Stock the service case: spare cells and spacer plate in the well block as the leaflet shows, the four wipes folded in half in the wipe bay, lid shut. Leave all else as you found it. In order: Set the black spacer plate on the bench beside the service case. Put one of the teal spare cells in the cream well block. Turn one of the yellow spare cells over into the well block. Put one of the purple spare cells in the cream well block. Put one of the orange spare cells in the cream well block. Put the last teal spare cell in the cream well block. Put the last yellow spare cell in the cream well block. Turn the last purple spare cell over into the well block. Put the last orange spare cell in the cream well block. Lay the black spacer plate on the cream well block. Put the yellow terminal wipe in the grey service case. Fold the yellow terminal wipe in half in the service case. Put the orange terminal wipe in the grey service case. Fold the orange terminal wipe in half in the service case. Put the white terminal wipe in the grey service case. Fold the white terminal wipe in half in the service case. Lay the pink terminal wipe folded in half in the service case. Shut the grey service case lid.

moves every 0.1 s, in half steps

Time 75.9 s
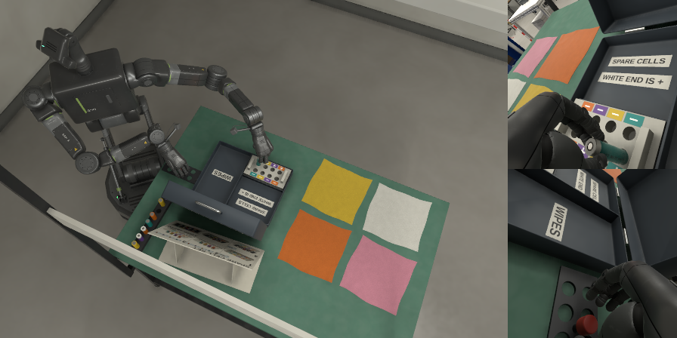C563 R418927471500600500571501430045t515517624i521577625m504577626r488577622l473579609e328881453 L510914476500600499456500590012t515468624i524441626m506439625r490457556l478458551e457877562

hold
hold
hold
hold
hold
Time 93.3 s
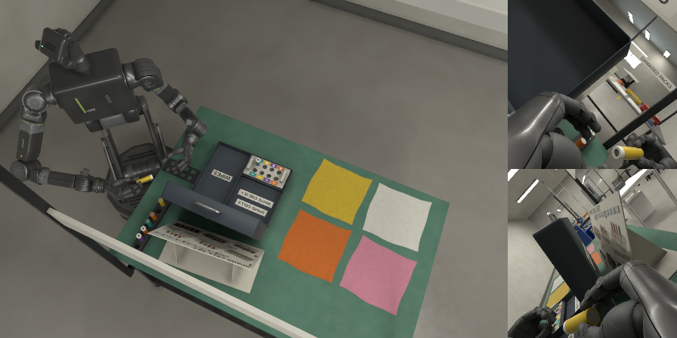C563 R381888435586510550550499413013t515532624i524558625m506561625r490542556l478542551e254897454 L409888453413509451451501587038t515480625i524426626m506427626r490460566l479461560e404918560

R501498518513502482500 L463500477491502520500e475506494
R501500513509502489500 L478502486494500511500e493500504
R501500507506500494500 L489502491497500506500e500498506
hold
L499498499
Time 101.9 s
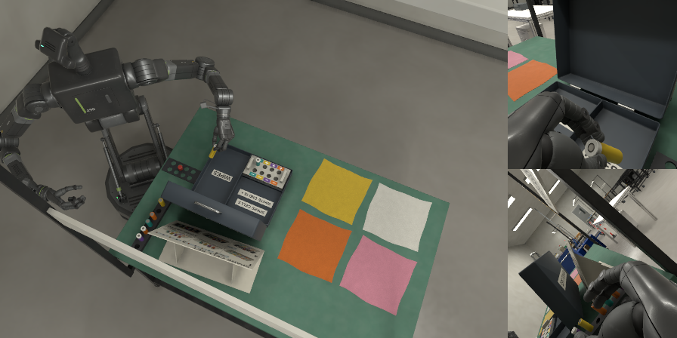C563 R322890423592500540540500408036t515521624i524572625m506572625r490540566l479539560e222894488 L462893480461587470452508588012t514468624i523442625m506439625r490458556l478458551e442884582

L554506506516500470500t502486496m500508497r500499500
L554506506514500469500
L554506506513500470500
L554506503513500470500
L557508501514498472500
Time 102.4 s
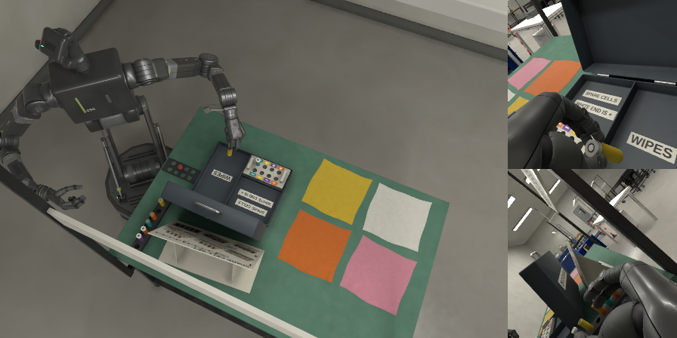C563 R322890423592500540540500408036t515521624i524572625m506572625r490540566l479539560e222894488 L478895483487598483455509589012t514468624i523442625m506439625r490457556l478458551e448877581

L561508494513498476500
L565506486512500477500
L572504479509500480500
L577506472506500486500
L578506468506500486500
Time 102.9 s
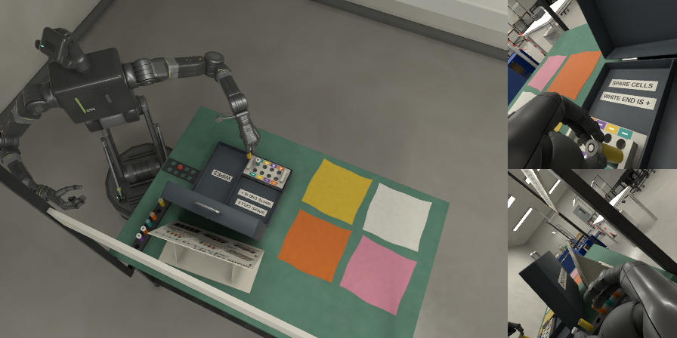C563 R322890423592500540540500408036t515521624i524572625m506572625r490540566l479539560e222894488 L499898478505600492456509590012t514468624i523442625m506439625r490457556l478458551e456869575

L574506470504500487500e534448466
L562504475504500490500e530446471
R499500499 L548504481503498492500
L528502486501498493500
L514502492
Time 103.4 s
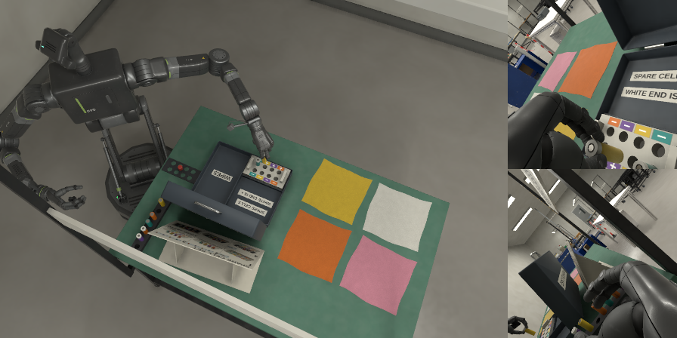C563 R322890423592500540540500408036t515521624i524572625m506572625r490540566l479539560e222894488 L513899473512599496456509590012t514468624i523442625m506439625r490457556l478458551e463856567

L504500496
hold
hold
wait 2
R497500497 L497498497
L494498497
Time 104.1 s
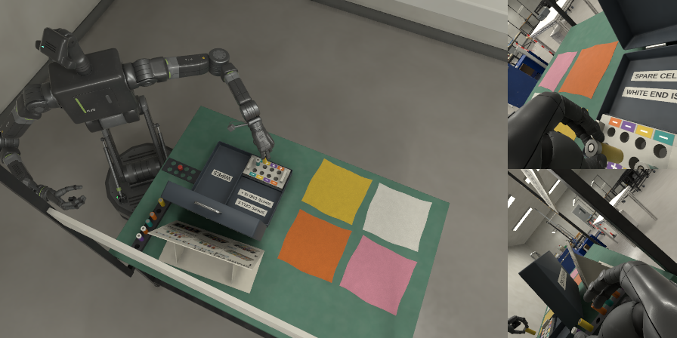C563 R322891422592500540540500408036t515521624i524572625m506572625r490540566l479539560e222894488 L513900473513599495456510589012t514468624i523442625m506439625r490457556l478458551e463856567

R497500497
hold
hold
L500500497501500499500
L500502497
L499508499503500497500
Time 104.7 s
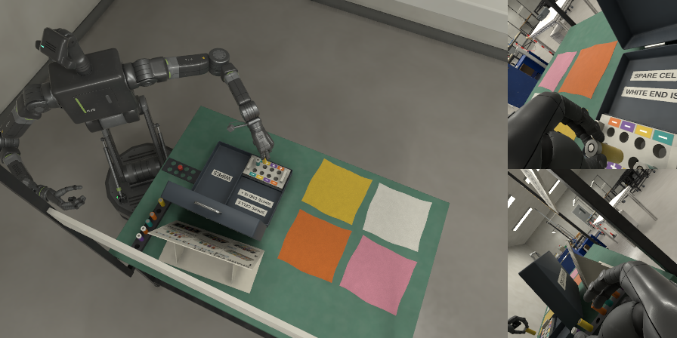C563 R322891422592500540540500408036t515521624i524572625m506572625r490540566l479539560e222894488 L513900473513599496457509590012t514468624i523442625m506439625r490457556l478458551e463855567

L499516499503500494500
L499522499
L499526499501500499500
L500528500501500499500
L500526497
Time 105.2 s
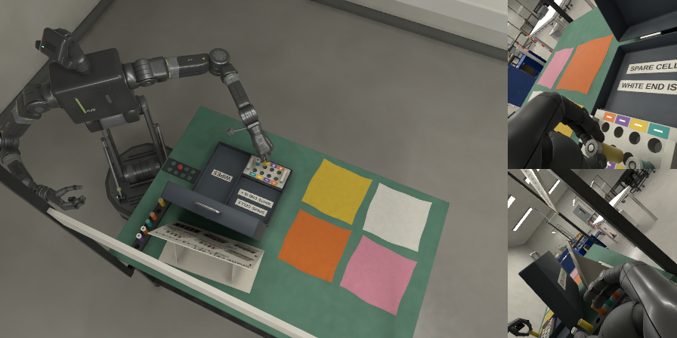C563 R322891422592500540540500408036t515521624i524572625m506572625r490540566l479539560e222894488 L513907473516599498457509590012t514468624i523442625m506439625r490457556l478458551e463855567

L499524499
L499520499
L499514499
L499506499
L499502499
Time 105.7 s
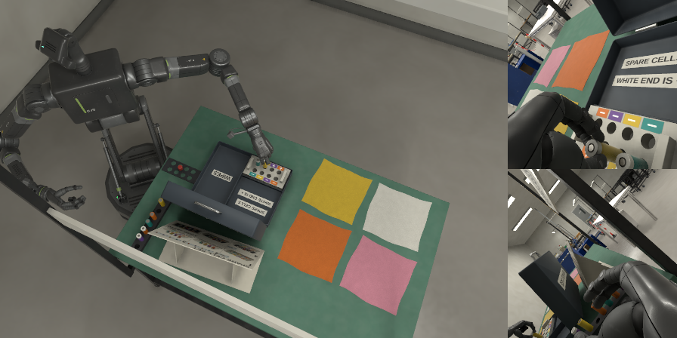C563 R322891422592500540540500408036t515521624i524572625m506572625r490540566l479539560e222894488 L513912473516599498457509590012t514468624i523442625m506439625r490457556l478458551e464855566

hold
hold
L497498497
L496500496
L497500497i499507498m500509496
L497502500
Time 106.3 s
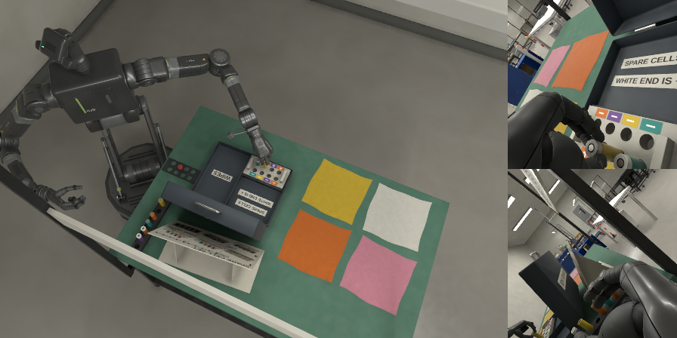C563 R322891422592500540540500408036t515521624i524572625m506572625r490540566l479539560e222894488 L513913473516599498457509590012t514468624i523442625m506439625r490457556l478458551e464855566

L497502500500498503500
L497500497501500504500
L501500496503500509500
L509498497504498510500
L516496502504498510500e503504486
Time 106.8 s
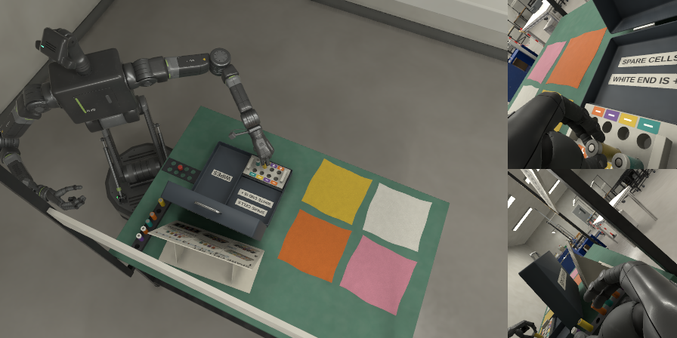C563 R322891422592500540540500408036t515521624i524572625m506572625r490540566l479539560e222894488 L513914473511599499456506590012t515468624i524442626m506439625r490457556l478458551e465851564

L509500497504500513500e493558484
L499504493e495554483
hold
hold
L499496499500500500500
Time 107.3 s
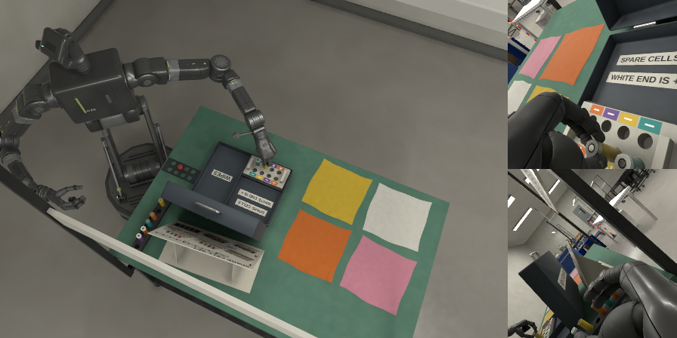C563 R322891422592500540540500408036t515521624i524572625m506572625r490540566l479539560e222894488 L514914473504600501455501590012t515468624i524442626m506439625r490457556l478458551e464859561

hold
hold
L499500499
L499502499
L499504499
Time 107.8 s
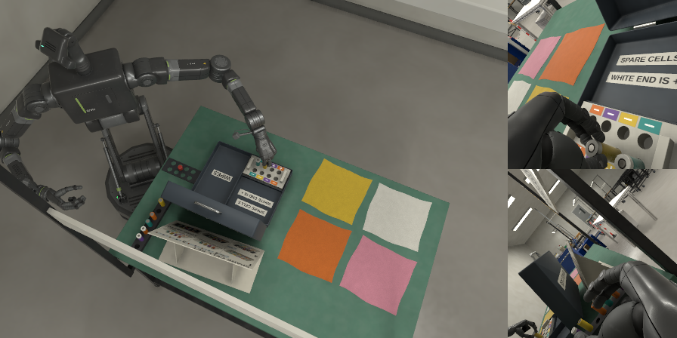C563 R322891422592500540540500408036t515521624i524572625m506572625r490540566l479539560e222894488 L514914473504600501455501590012t515468624i524442626m506439625r490457556l478458551e464860561

L500508497501502501500
L500510497
L500510497
L499510499
R499500499 L500508497
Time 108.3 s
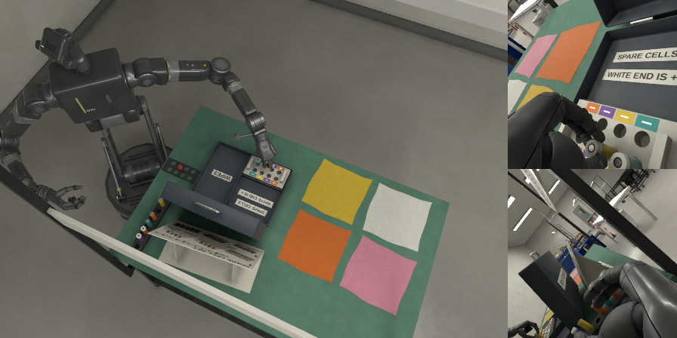C563 R322891422592500540540500408036t515521624i524572625m506572625r490540566l479539560e222894488 L515918472503600502456500590012t515468624i524442626m506439625r490457556l478458551e464862560

L501504499501500501500
L500502500
L499500499500500500500
hold
hold
Lt501489497i499505498m500506497
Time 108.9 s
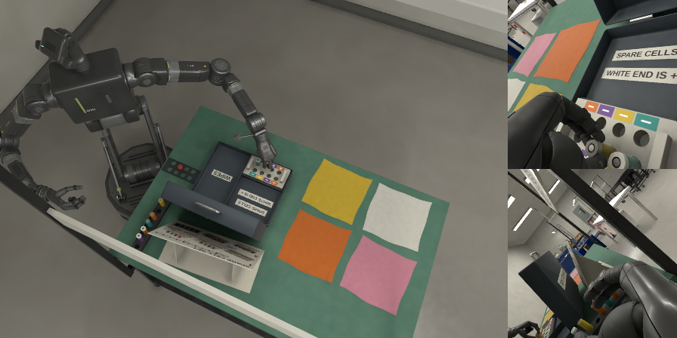C563 R322891422592500540540500408036t515521624i524572625m506572625r490540566l479539560e222894488 L515919472503600502456499590012t515468624i524442626m506439625r490457556l478458551e464863559

Lt500496499i500502499m500502499
Lt500501500i500499500m500499500
Lt500501500i500499500m500499500
Lt500502500i500498500m500498500
Lt500502500i500497500m500498500
